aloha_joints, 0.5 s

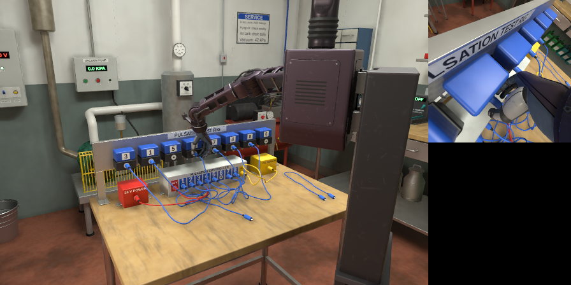R joints 84 32 -120 54 -91 67 -37, 596 -292 983, 27 29 -92, -34 -86 -37, 30, tips 13 18 104, 18 60 105, 4 60 105, -11 60 102, -23 62 92. Torso joints 838. Base. Camera -117 777 1414, 49 -83 -28, -86 -51 0
[1.459, 0.557, -2.086, 0.944, -1.594, 1.161, -0.651, 0.37, 0.013, 0.018, 0.104, 0.018, 0.060, 0.105, 0.004, 0.060, 0.105, -0.011, 0.060, 0.102, -0.023, 0.062, 0.092, 0.838, 0.000, 0.000, 0.000]

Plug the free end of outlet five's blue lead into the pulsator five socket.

[1.529, 0.639, -2.108, 1.147, -1.630, 1.194, -0.530, 0.35, 0.012, 0.019, 0.104, 0.017, 0.059, 0.105, 0.004, 0.060, 0.105, -0.011, 0.060, 0.102, -0.024, 0.061, 0.092, 0.838, 0.000, 0.000, 0.000]
